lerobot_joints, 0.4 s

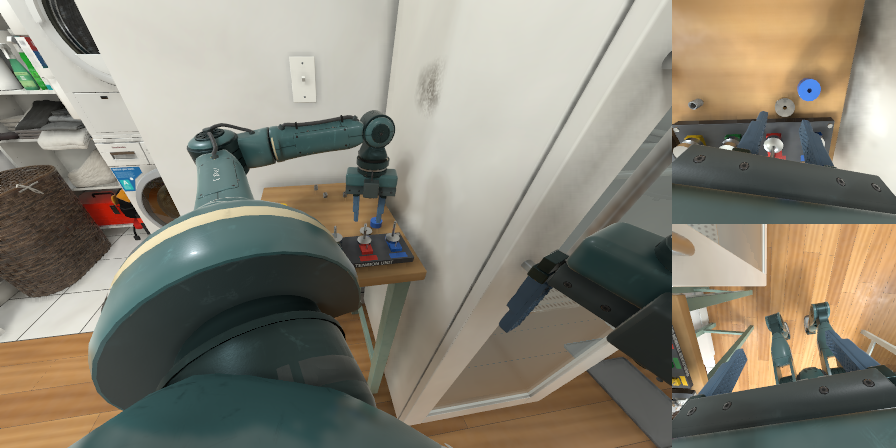R joints 111 5 -77 105 -66 98 -76, 283 56 167, 0 0 -100, 0 -100 0, 110. L joints 48 96 -40 111 97 -96 75, 338 468 60, 0 0 -100, 85 -53 0, 45. Torso joints 255. Base. Head 65 36. Camera 67 79 378, 34 73 -59, 90 -43 0
{"right_j1.pos": 110.7, "right_j2.pos": 4.6, "right_j3.pos": -76.8, "right_j4.pos": 104.9, "right_j5.pos": -65.9, "right_j6.pos": 98.2, "right_j7.pos": -75.6, "right_grip.pos": 100, "left_j1.pos": 47.6, "left_j2.pos": 95.6, "left_j3.pos": -39.6, "left_j4.pos": 110.9, "left_j5.pos": 96.6, "left_j6.pos": -96.2, "left_j7.pos": 75.3, "left_grip.pos": 41, "t1.pos": 254.9, "forward.pos": 0.0, "left.pos": 0.0, "turn_left.pos": 0.0, "pan.pos": 64.8, "tilt.pos": 36.1}

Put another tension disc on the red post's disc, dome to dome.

{"right_j1.pos": 110.7, "right_j2.pos": 4.6, "right_j3.pos": -76.8, "right_j4.pos": 104.9, "right_j5.pos": -65.9, "right_j6.pos": 98.2, "right_j7.pos": -75.6, "right_grip.pos": 100, "left_j1.pos": 45.9, "left_j2.pos": 95.5, "left_j3.pos": -41.7, "left_j4.pos": 110.2, "left_j5.pos": 94.9, "left_j6.pos": -92.6, "left_j7.pos": 74.2, "left_grip.pos": 41, "t1.pos": 254.9, "forward.pos": -0.2, "left.pos": 0.1, "turn_left.pos": 0.0, "pan.pos": 64.7, "tilt.pos": 36.1}
